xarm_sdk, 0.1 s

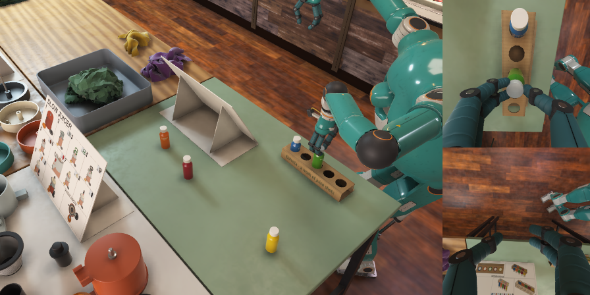R 453 -313 331, -1 0 -100, -85 53 0, 43, tips 0 -31 145, 12 29 146, -12 29 146. L 348 203 129, 0 0 -100, -64 -76 0, 18, tips 0 18 145, 12 -18 146, -12 -16 146. Base. Camera 509 1200 1052, 13 -70 -70, -98 -19 1
right.set_servo_cartesian([453.2, -313.4, 330.9, 179.8, -0.3, -121.7])
right.set_gripper_position(291)
right.move_thumb(0.0, -31.0, 145.3)
right.move_index(11.5, 29.3, 146.4)
right.move_middle(-11.5, 29.3, 146.4)
left.set_servo_cartesian([348.4, 202.8, 129.4, 180.0, 0.3, -40.2])
left.set_gripper_position(119)
left.move_thumb(0.0, 17.8, 145.3)
left.move_index(11.5, -18.0, 146.2)
left.move_middle(-11.5, -16.0, 145.8)
base.move(0.0, 0.0, 0.0)

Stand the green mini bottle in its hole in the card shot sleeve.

right.set_servo_cartesian([453.2, -313.4, 331.1, 179.8, -0.3, -121.7])
right.set_gripper_position(296)
right.move_thumb(0.0, -31.0, 145.1)
right.move_index(11.5, 29.7, 146.5)
right.move_middle(-11.5, 29.7, 146.5)
left.set_servo_cartesian([348.2, 203.8, 110.4, 180.0, 0.2, -40.2])
left.set_gripper_position(22)
left.move_thumb(0.0, 5.8, 141.0)
left.move_index(11.5, -7.3, 142.5)
left.move_middle(-11.5, -8.3, 142.9)
